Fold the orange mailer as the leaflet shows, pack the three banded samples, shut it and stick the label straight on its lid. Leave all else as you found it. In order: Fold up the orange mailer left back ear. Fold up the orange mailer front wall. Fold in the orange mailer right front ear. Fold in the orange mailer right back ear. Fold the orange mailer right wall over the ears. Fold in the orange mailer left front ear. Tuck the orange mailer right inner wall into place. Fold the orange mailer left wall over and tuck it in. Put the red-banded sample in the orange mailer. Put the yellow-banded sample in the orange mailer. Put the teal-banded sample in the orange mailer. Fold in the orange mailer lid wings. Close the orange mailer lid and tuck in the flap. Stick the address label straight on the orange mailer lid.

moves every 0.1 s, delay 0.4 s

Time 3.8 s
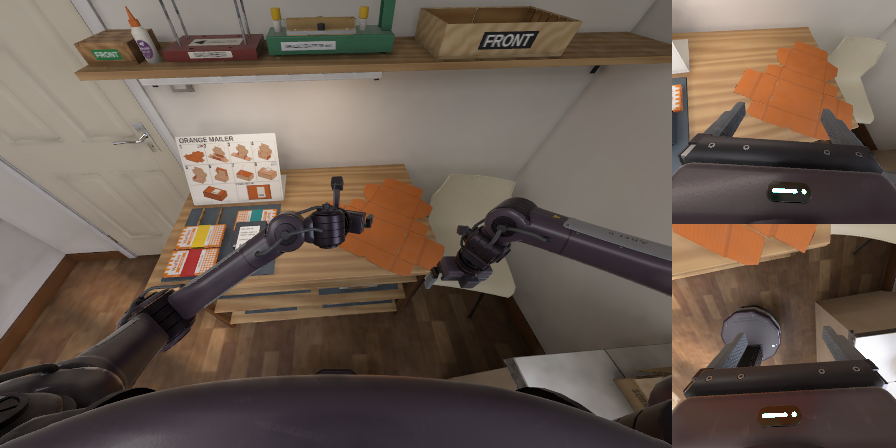C551 R582657318500600500600500500110e626559265 L513622355532564570594490466110e415604282 E500552

L453529461479501505500e472460501
L448526462478497507500e475463499
L446521464479494508500e480468496
L449515467481492508500e483474494
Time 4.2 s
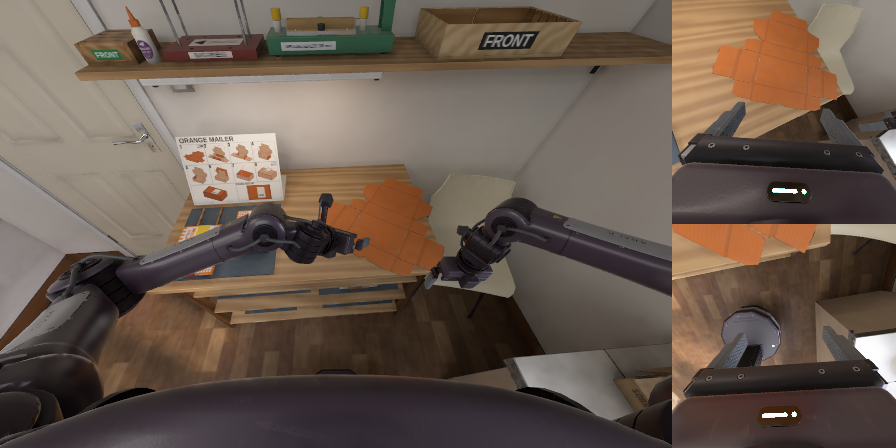C551 R582657318500600500600500500110e626559265 L504632339541575551588482456110e400585287 E500552

L456511471484492507500e488479494
L465507477487492506500e492484496
L475504483491494505500e495489498
L486502489495497503500
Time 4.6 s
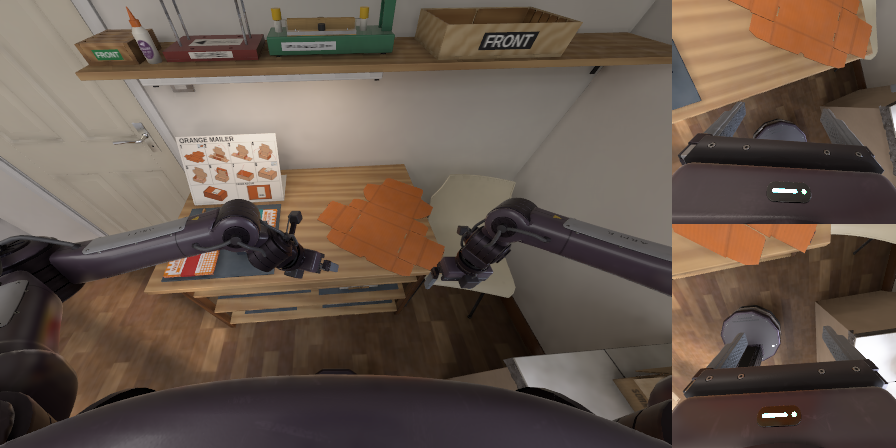C551 R582657318500600500600500500110e626559266 L482641324529591528593480470110e390571285 E500552

hold
hold
hold
hold
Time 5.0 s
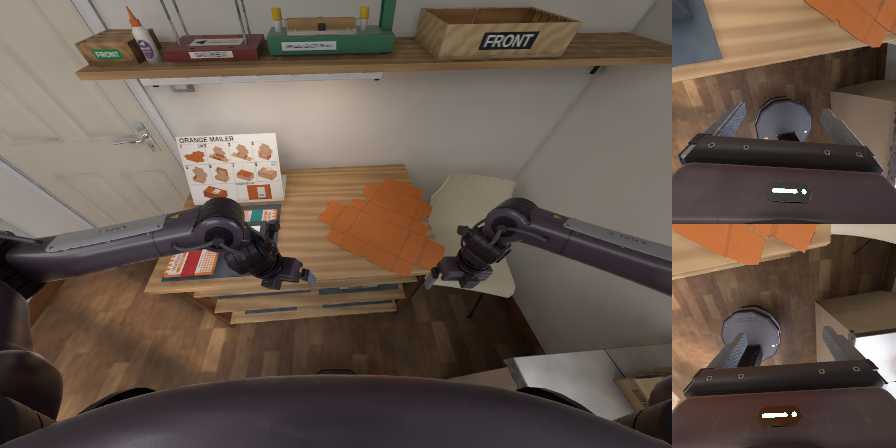C551 R582657318500600500600500500110e626559266 L471644316521596518597483481110e387566283 E500552

hold
L499499498
hold
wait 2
B502501498
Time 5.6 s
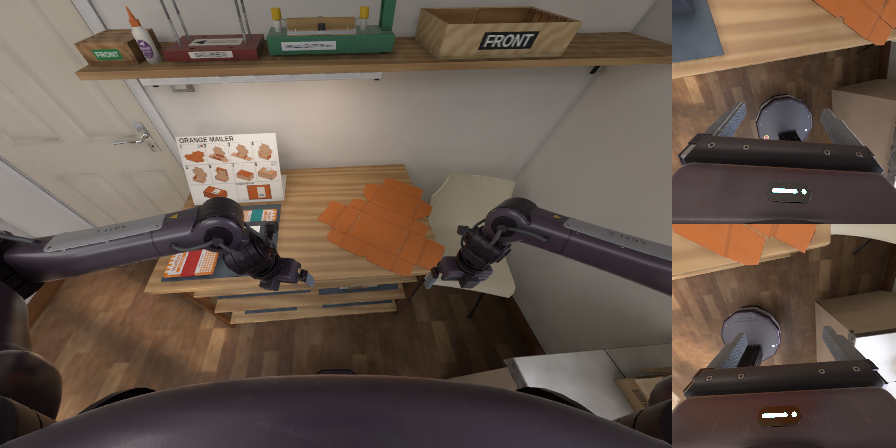C551 R582657318500600500600500500110e626559266 L471644316521596517597483481110e387566283 E500552

B508503491
B516507482
B524510472
B531512464
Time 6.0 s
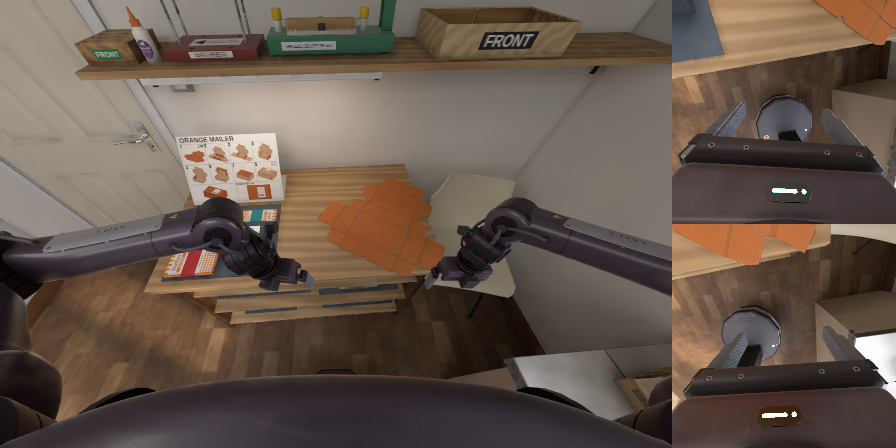C551 R582657318500600500600500500110e626559266 L470643316520596517597483481110e386566283 E500552

B538515457
B542517452
B546517448
R500499498 B548517445
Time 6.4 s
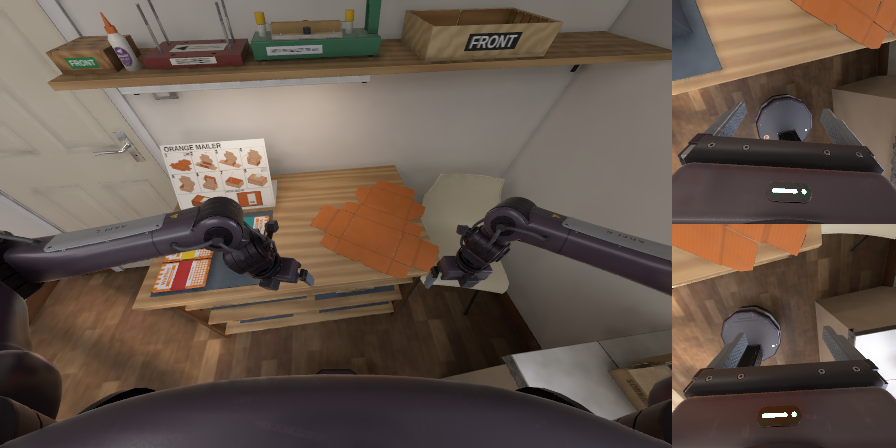C551 R582657319500600500600500500110e626560267 L471644317521596517597483481110e387566284 E500552

B549518444
B547518445
B545517448
B542516452
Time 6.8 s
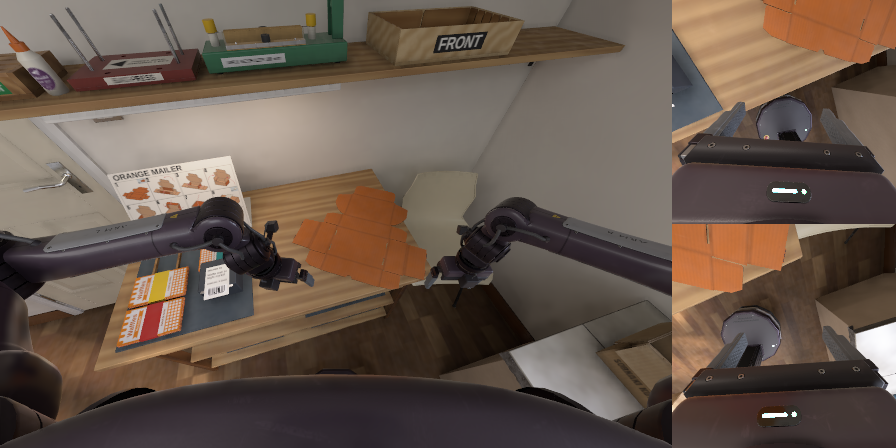C551 R582656318500600500600500500110e626559266 L471644316521596517597483481110e387566283 E500552

B536514458
B530512466
B523509474
B515506483
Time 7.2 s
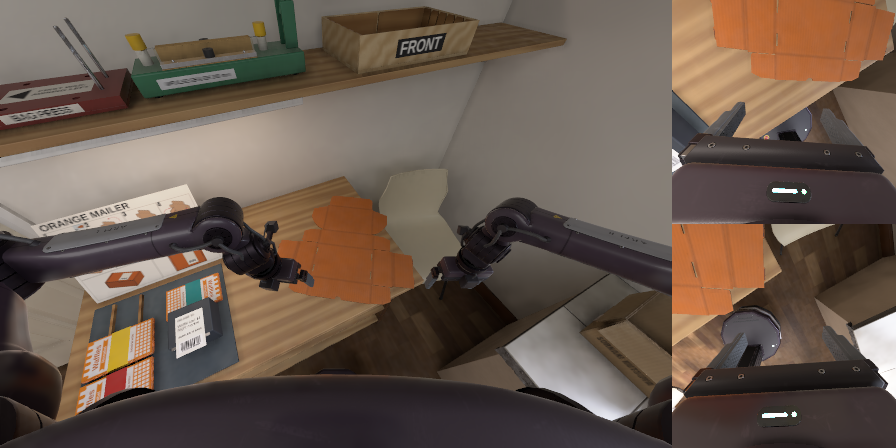C552 R582657318500600500600500500110e626559265 L471644316521596517597483481110e387566282 E500552

B506503492
hold
hold
hold
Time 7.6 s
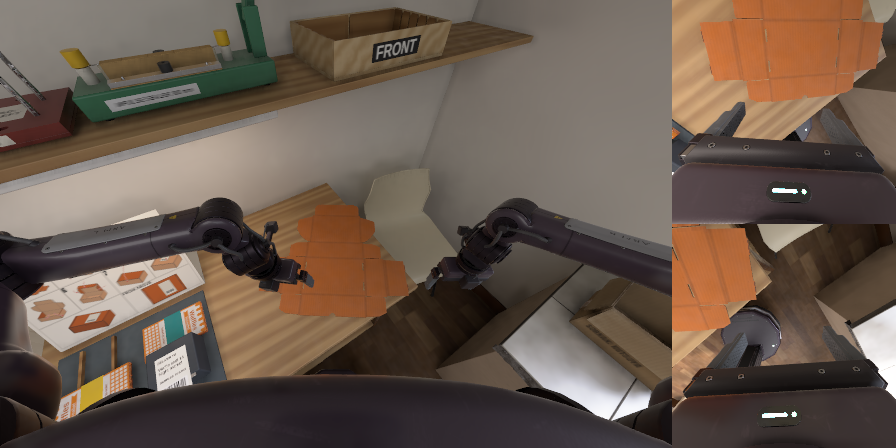C552 R582657317500600500600500500110e626559264 L471644315521596517597483481110e387565281 E500552

hold
hold
hold
hold
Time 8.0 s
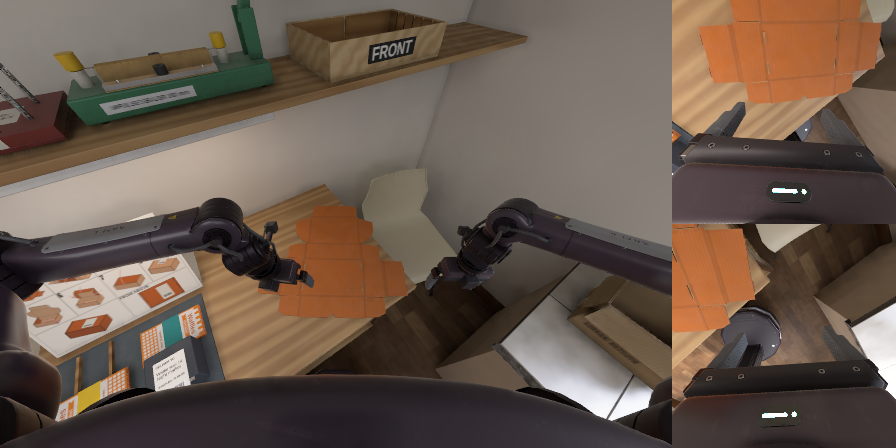C551 R582656318500600500600500500110e626559266 L470643316520596517597483481110e386566283 E500552

hold
hold
R499503499e499504503 L500503499e501504501
R499511500e499512503 L500511500e501511501
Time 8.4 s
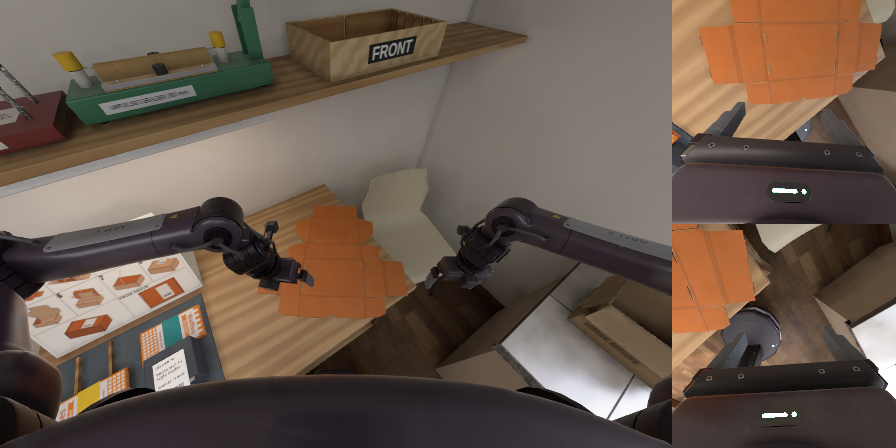C552 R582657318500600500600500500110e626559265 L471644316521596517597483481110e387566282 E500552

R500518500e499518503 L499519500e501518501
R500523499e499522503 L499524499e500522500
R499524499e499523503 L499524499e501523500
R499521499e499522502 L499521498e501522500
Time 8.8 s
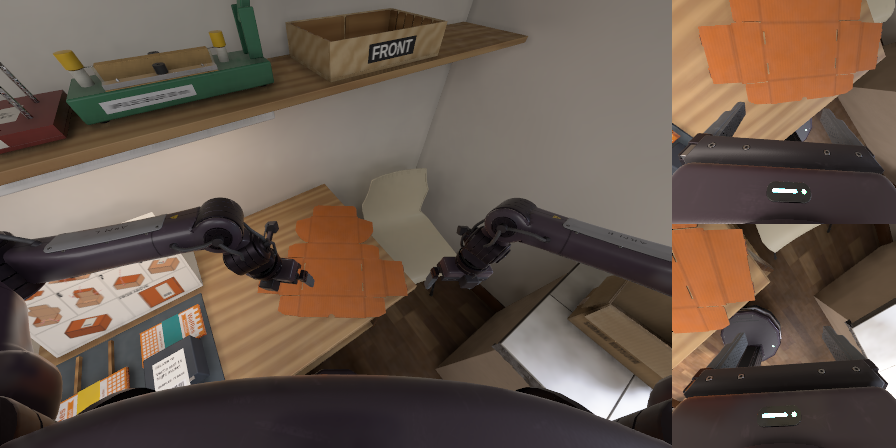C551 R582657318500600500600500500110e626560266 L471644316521596517597483481110e387566283 E500552

R499518499e499520502 L500518499e501520501
R500516499e499519502 L500517499e501518501
R499512499e500517501 L500512499e500515501
Re500510501 L499505499e500509501
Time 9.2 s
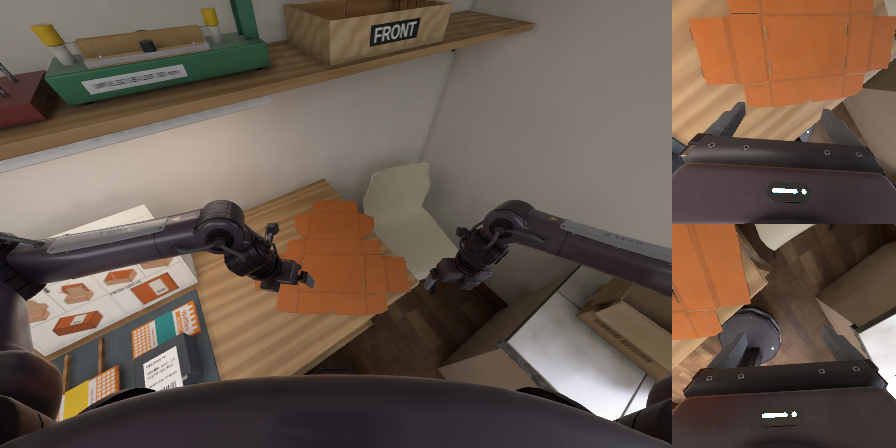C551 R582658318500600500600500500110e626560266 L471645316520596517597483481110e387567282 E500552

L499500499
R500499499
hold
hold
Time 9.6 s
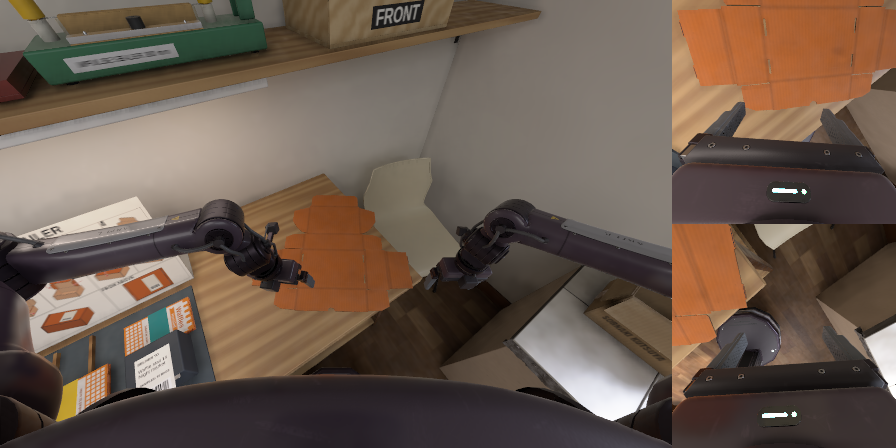C551 R582657318500600500600500500110e626560266 L471644316521596517597483481110e386566282 E500552

R480503509503500500480 L491508518498499502460
R460506519506500500500 L482515536496497503460
R452507523507501500500 L478517543496496504460
R451507523507501500500 L477517543496497504500
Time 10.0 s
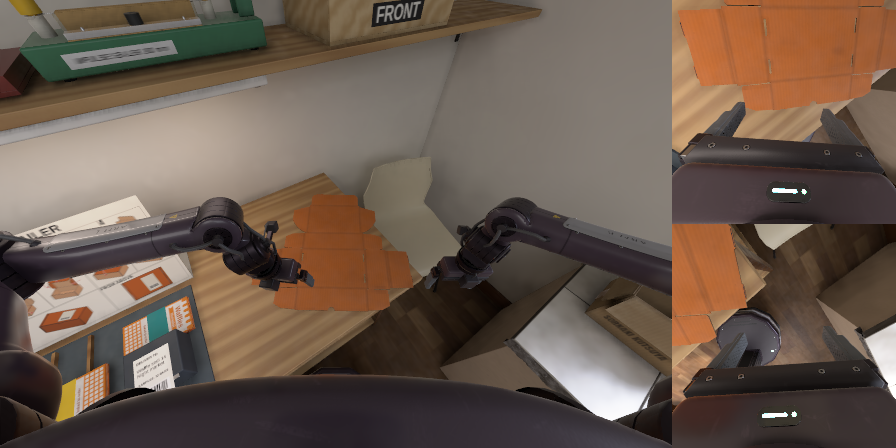C551 R582657318500600500600500500110e626559266 L471644316521596517597483481110e387566283 E500552

R453507522508500500500 L478517542497497504500
R454506521508500500500e472510532 L479516540497497504460e520501519
R454506520508500500500e468509532 L480516540497497505460e524500521
R454506522508500500500 L480516542497496505500e528501522
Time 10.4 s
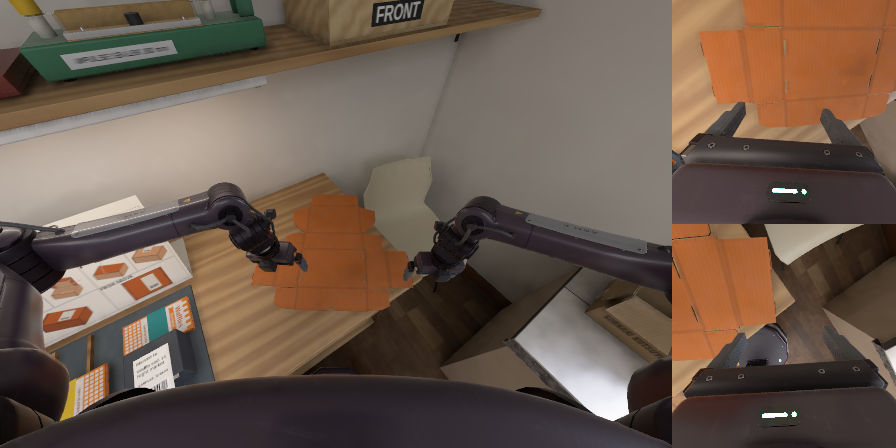C552 R563660327500600509600500499100e618565279 L462651334514598511598487486095e391567287 E500552

R454507522507501500500 L480516541496496504500
R455507522507501500500 L480516540497497504500
R459505519507500500500 L482514536497497504500e543499523
R465504516506500500500 L484513531497497504500e549496521
